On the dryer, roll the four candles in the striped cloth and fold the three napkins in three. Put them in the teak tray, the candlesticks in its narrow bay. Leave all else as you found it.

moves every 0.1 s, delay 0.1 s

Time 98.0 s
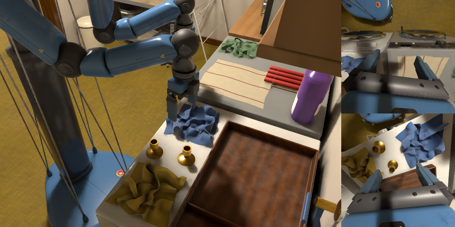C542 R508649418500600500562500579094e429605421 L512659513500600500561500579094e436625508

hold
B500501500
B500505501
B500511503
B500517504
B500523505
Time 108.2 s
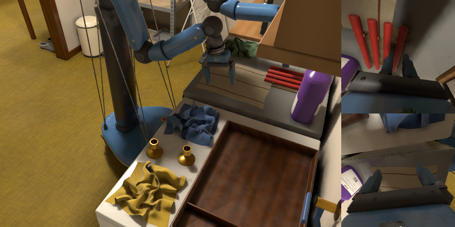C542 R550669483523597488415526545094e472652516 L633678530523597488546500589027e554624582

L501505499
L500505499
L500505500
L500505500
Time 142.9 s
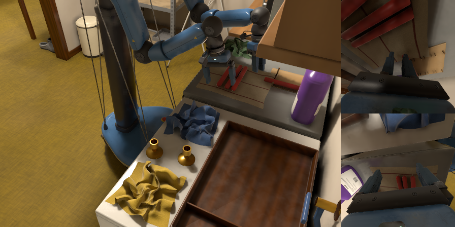C542 R550669483523597488415526545094e472652516 L598676516512597477588500547024e534639584

L524500489500483500500
L524500489500482500500
L524499489500482499500
L523499490500483499500
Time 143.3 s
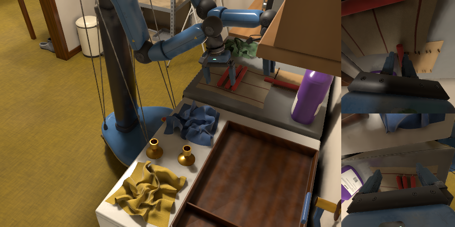C542 R550669483523597488415526545094e472652516 L609677511517597481572500569024e541632578

L522500490500483500500
L520504492500484500500
L517507493500487500500
L512509495500491499500
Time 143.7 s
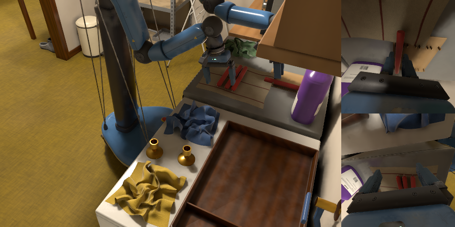C542 R550669483523597488415526545094e472652516 L618678507521597487553500585024e548621571

L508507497499494499500
L503505499
L501501500500499500500
hold
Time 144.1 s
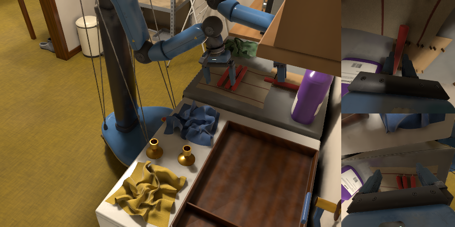C542 R550669483523597488415526545094e472652516 L621681506523597488547500589024e551616568

hold
R503500505501499501500 L499500500500500500503
R506502510503499502500
R508504515505500502500
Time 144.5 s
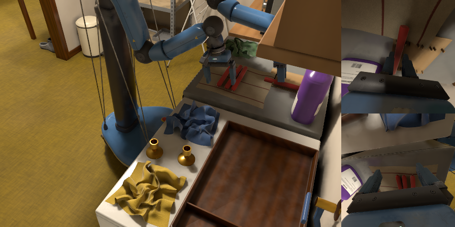C542 R550669484522597490414524545094e472652516 L621681506523597488546500589024e551615568

R510505519506500503500
R511507521507499503500
R511509521507499503500
R511510521507499503500 L500499500
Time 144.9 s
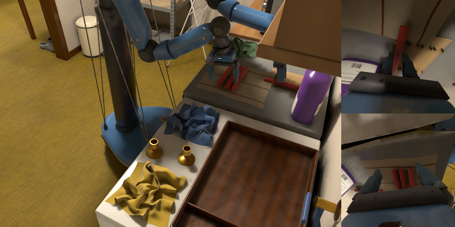C542 R555672492518598499413516546094e476651516 L621681506523597488546500589027e551615568

R511510521507499503500
R510511519507499504500
R510512519508499503500
R510514520507500503500 L500501501
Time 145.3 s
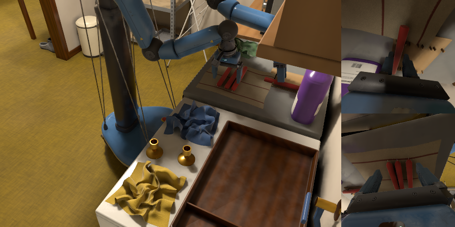C542 R560677501512599510411506546094e481649516 L621681506523597488546500589027e551615568

R509515519506500502500 L500503501
R506512512504500501500 L500507500
R502508505503500500500 L500510500
R500504501 L499510500
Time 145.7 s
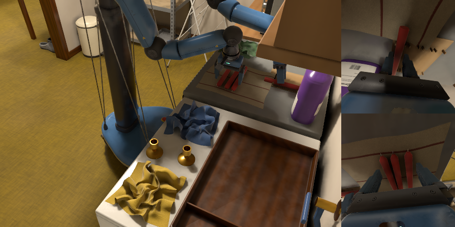C542 R563683508509598517411500546094e483648516 L621683506523597488546500589027e551615568

L500508500
R500500500 L500505500
hold
hold
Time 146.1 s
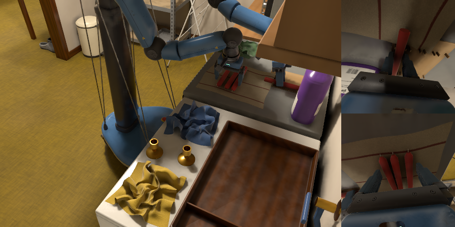C542 R563684508510598518411500546094e483649516 L621686506523597488546500589027e552614568

hold
R499501500
R499503500
R500506500
R500507500
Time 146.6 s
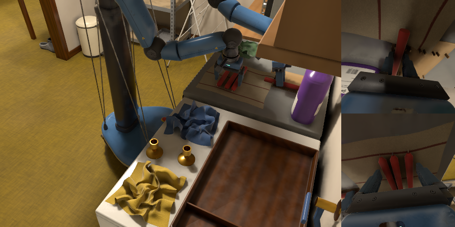C542 R563685508510598518411500546094e483649516 L621686506523597488546500589027e552614568

R500507500
R500506500
R500504500
R500502500
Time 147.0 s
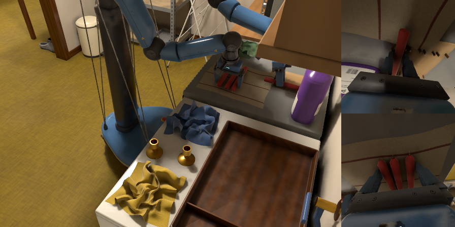C542 R563688508510598518411500546094e482649516 L621686506523597488546500589027e552614568

R500501500
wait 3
R500499500500500500497
hold
R500500500500500500496
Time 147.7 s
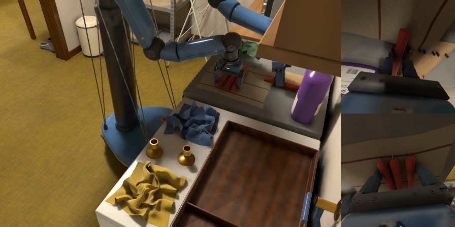C542 R563688508510598518411500546094e482649516 L621686506523597488546500589027e552614568

hold
R500500501500500500497
hold
R499499500500500500497
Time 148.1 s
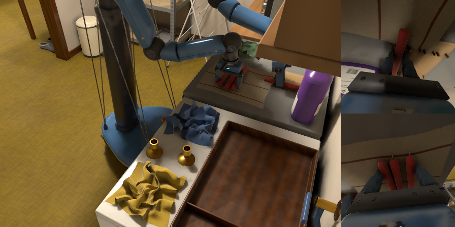C542 R563688508510598518411500546087e482649516 L621686506523597488546500589027e552614568

hold
R500500500500500500497
hold
R500499500500500500497
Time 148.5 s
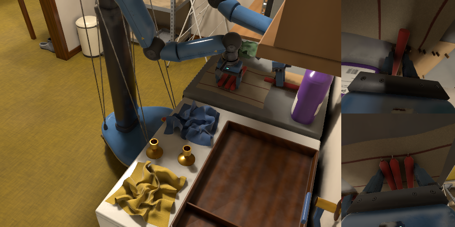C542 R563688508510598518411500546081e482649516 L621686506523597488546500589027e552614568

R500499500
R500500500500500500497
hold
R500499500500500500497
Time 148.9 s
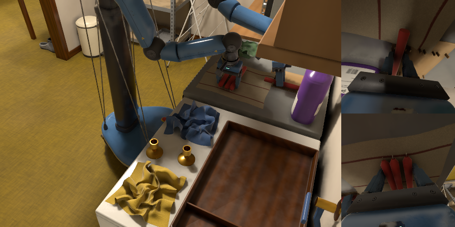C542 R563688508510598518411500546075e482649516 L621686506523597488546500589027e552614568

hold
R500500500500500500497
hold
R499500500500500500497
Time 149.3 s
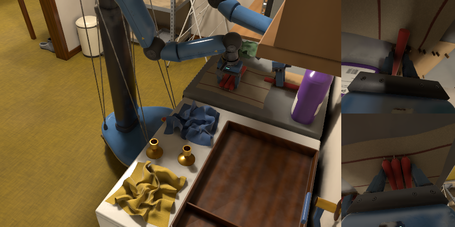C542 R563688508510598518411500546069e482649516 L621686506523597488546500589027e552614568

hold
R500499501500500500497
hold
R500500500500500500497
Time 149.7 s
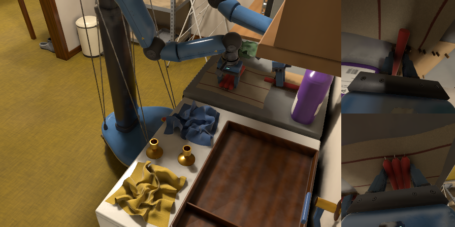C542 R563688508510598518411500546063e482649516 L621686506523597488546500589027e552614568

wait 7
L499500500500500500496
hold
hold
L500499500
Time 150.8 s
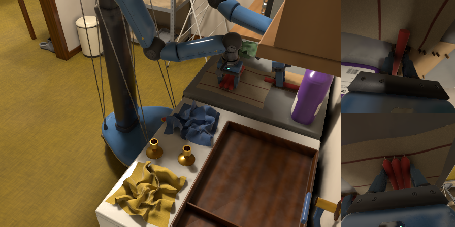C542 R563688508510598519411500546062e482649516 L621686506523597488546500589027e552614568

hold
L500499500500500500496
hold
L500500500500500500496
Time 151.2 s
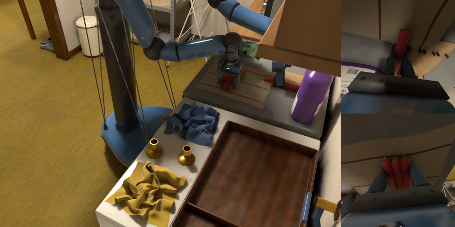C542 R563688508510598519411500546062e482649516 L621686506523597488546500589020e552614568

hold
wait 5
L500493500
L500486500
L500482500500501500500
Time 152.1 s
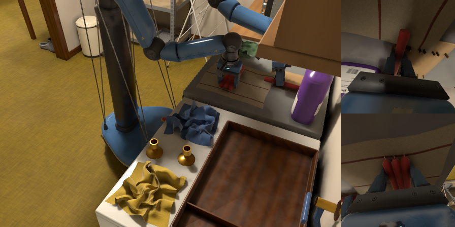C542 R563688508510598519411500546062e482649516 L621686506523597488546500589020e551614568

L498482501500502500500
L493486507500505500500
L486491513500509500500
L480494519500510500500
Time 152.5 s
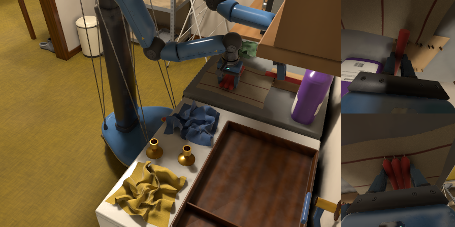C542 R563688508510598519411500546062e482649516 L620678507522597487550500587020e549619570

L476495523500511500500
L478497522500512500500
L482499518500514500500
L485500516500516500500
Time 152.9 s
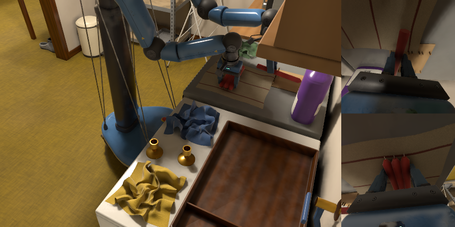C542 R563688508510598519411500546062e482649516 L611676516520596483564500577020e541632580

L487500515500518500500
L489500515501518500500
L490500514501518500500
L490500513500518500500
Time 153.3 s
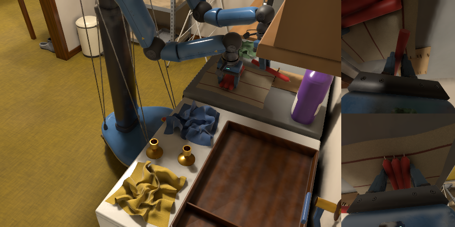C542 R563688508510598518411500546062e482649516 L605676523515597479582500558020e537638586

L491500513500518500500
L491501514500518501500
L492500513500518501500
L492500513500518500500
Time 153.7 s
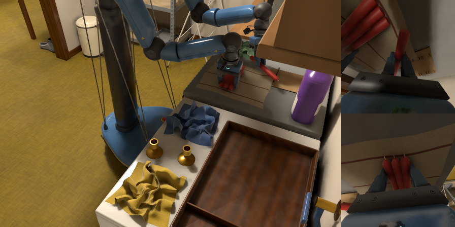C542 R563688508510598518411500546062e482649516 L601676529509597476594500533020e535641591

L491500513500518500500
L490500512500519500500
L490500512500519500500
L490500513500518500500
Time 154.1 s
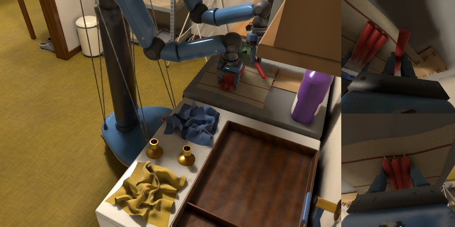C542 R563688508510598518411500546062e482649516 L597677534501597474600500505020e534643594

L489500512500518500500
L488501512500518500500
L485501511500518500500
L480502508500518500500
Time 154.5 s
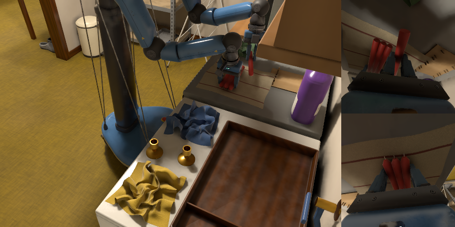C542 R563688508510598518411500546062e482649516 L592677540494597475597500477020e533645597

L476504503500517500500
L478505494500512500500
L484505485500506500500
L487504478
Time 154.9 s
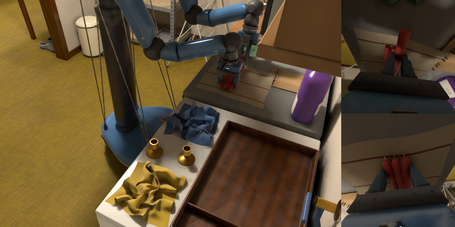C542 R563688508510598518411500546062e482649516 L583679541489597477589500455020e528647599

L488504475
L489504477
L490503480
L493502486
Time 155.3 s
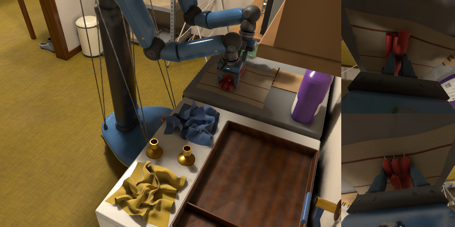C542 R563688508510598518411500546062e482649516 L578681531488597477588500453020e527647595

L496502492
L498501496
hold
hold
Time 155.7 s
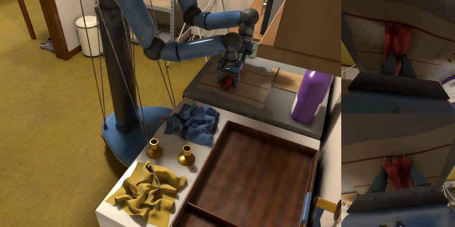C542 R563688508510598518411500546062e482649516 L576682526488597477589500453020e527646593

hold
L500500501
hold
L500501500
L500502500
L499503500
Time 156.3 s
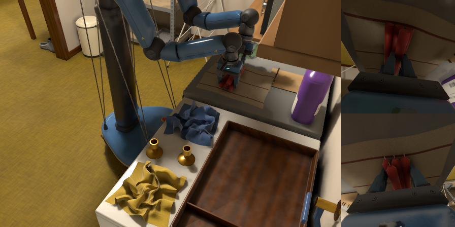C542 R563688508510598518411500546062e482649516 L576682526488597477589500454020e527646593

L499503500
L500502500
hold
hold
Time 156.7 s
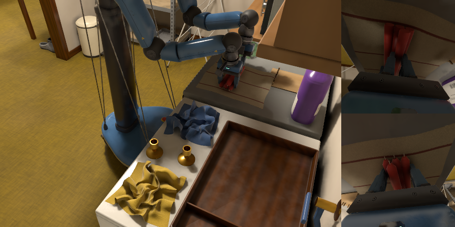C542 R563688508510598518411500546062e482649516 L576683526488596476589500454020e526646593

hold
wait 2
L500500501501500500510
L500499501501500500506
L499499500
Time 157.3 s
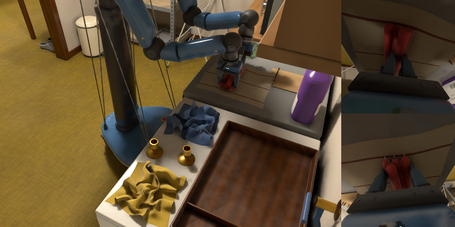C542 R563688508510598518411500546062e482649516 L576683526488597477589500454020e526646593

hold
hold
hold
hold
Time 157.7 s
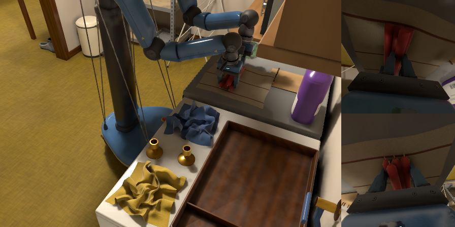C542 R563688508509598518411500546062e482649516 L576683526488597477589500454020e526646593

hold
hold
hold
R500499500500500500508
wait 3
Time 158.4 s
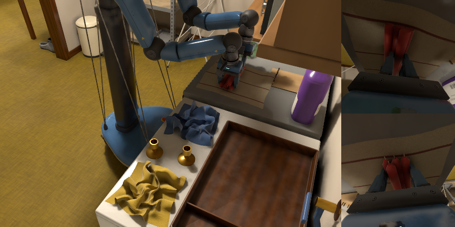C542 R563688508509598518411500546062e482649516 L576683526488597477589500454026e526646593

hold
hold
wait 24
R499498500 L500497500
R499491500e500492500 L500491500e500491500
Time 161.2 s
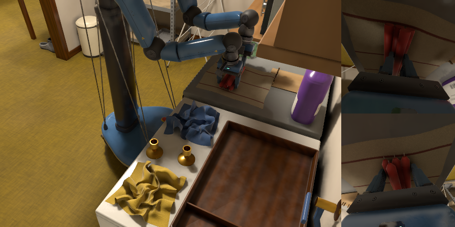C542 R563688508510598518411500546070e482649516 L576683526488597477589500454026e526646593

R500483500e500482500 L500483500e500483500
R500476501e501478500 L500477500e500478500
R499474501e501479500 L499474501e501478499
R500475500e501479500 L500475501e501479500
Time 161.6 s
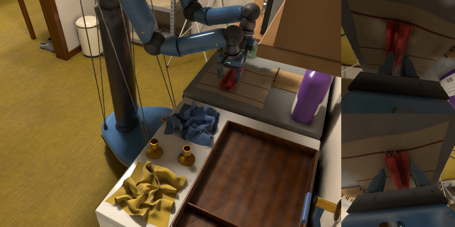C542 R563680508510598518411500546070e482643516 L576675526488597477589500454026e527640593

R500480500e501479500 L500480500e500480500
R500483500e499480500 L500483500e500480501
R500488500e499482501 L500488500e499482501
hold
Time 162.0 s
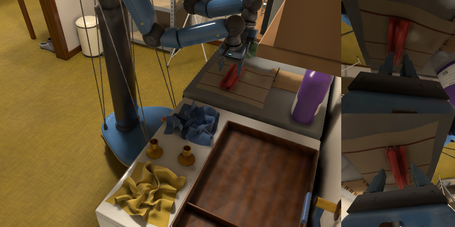C542 R563671508510598518411500546070e482634516 L576666526488597477589500454026e527631593

hold
hold
hold
hold
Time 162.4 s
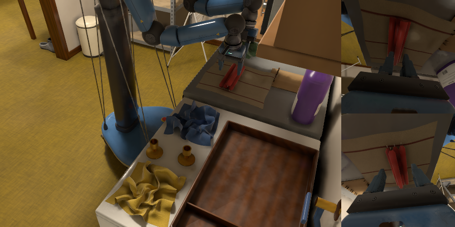C542 R563671508509598518411500546070e482631516 L576666526488597477589500454026e526629593

R495500499499500500497 L498500505501500500510
R489500498498500501496 L496502511502500499500
R483501498497500502500 L494504518503500498500
R479501498497499502500 L492506523503500498500
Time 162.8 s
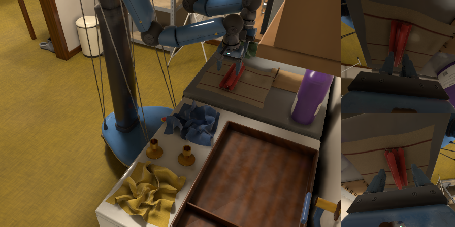C542 R560671507509598516411500546070e481632517 L575666529489597479589500454027e525630594

R477502498496499502500 L491507524504500498500
R477504497496500502497 L491509524505500498500
R478505498496500502500 L490510524505500498500
R478506498496500502497 L489510523505500497500
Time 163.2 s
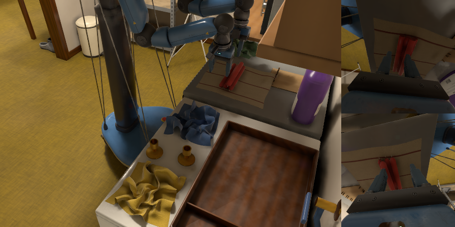C542 R550672506506599511411500546063e473635519 L571670540492599485589500454036e520633600

R478507500496500502500 L488511522505500497500
R479509501496500502497 L487513521505500498500
R480511501496500502500 L487514520505500498500
R481513501497500502497 L488514520505500498500
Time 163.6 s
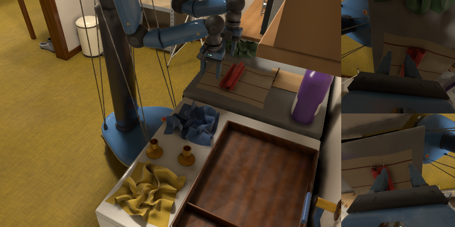C542 R541676506503600505411500546057e465637521 L566675550496600493589500454036e512636606

R483513501497500502500 L488514518504500498500
R485512501497500502497 L489513514504500498500
R489509502 L492510510503500498500
R494505501499500500497 L495506506
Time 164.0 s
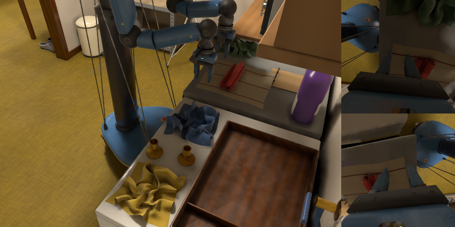C542 R534681507500600500411500546051e458638523 L561681557499600499589500454036e506638612

R497502500 L497503503501500500500
R499501500500500501497
hold
R500500500500500500497
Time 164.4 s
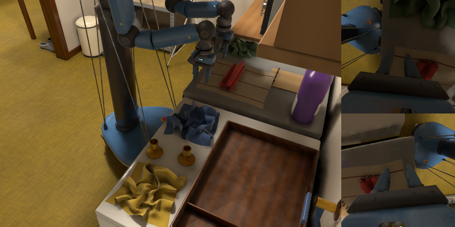C542 R533683507500600500411500546045e456638524 L560682558500600500589500454036e504638614

hold
R500500500500500500496
R500501500 L500501500
R500502500 L501503500
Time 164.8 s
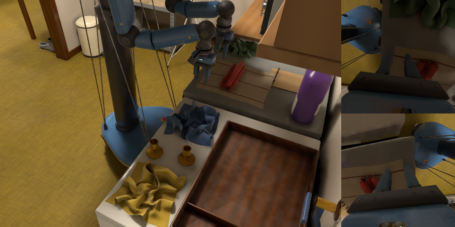C542 R533683507500600500411500546038e456638524 L560682558500600500589500454036e504638614

R499504499 L501505500
R499506499 L502506500
R499507499 L501507501
R499507499500500500497 L501507501
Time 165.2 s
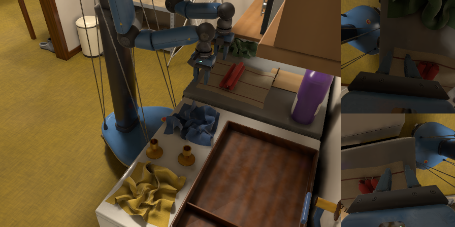C542 R533685506500600500411500546038e456638524 L561685558500600500589500454036e504638614

R499507500500500500497 L500507500
R500508500 L500507500
R500507500 L500507500
R500505500 L500506500
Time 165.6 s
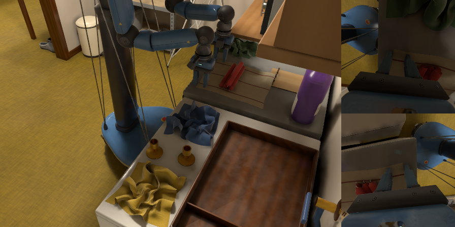C542 R532688506500600500411500546035e455638524 L561688558500600500589500454036e504638614

R500504500 L500504500
R500503500
L500501500
hold
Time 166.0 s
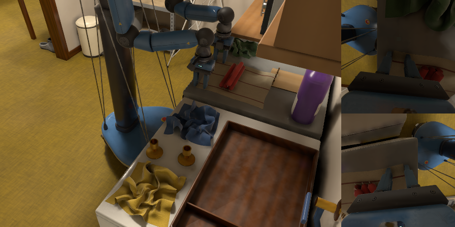C542 R532690506500600500411500546035e455638524 L561690558500600500589500454036e504638614

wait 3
R500501500500500500497 L500501500500500500497
hold
hold
R500501500500500500497 L499501500500500501497
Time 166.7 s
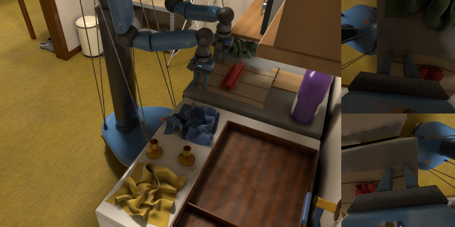C542 R532690506500600500411501546032e455638524 L561690558500600500589500454033e504638614

hold
R499501501500500501497 L500501500500500500497
hold
R499501500500500500497 L499501501500500500497
